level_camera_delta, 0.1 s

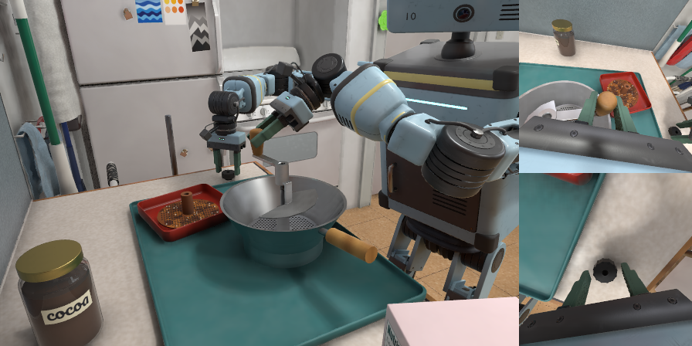R -111 408 1045, -1 100 -1, -91 0 41, 55. L -16 220 741, -79 58 -20, -24 1 97, 29. Base. Camera 439, -1 37 93, 100 3 0

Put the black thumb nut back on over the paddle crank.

R500511500500500500500 L501504500500500500471 B500500500
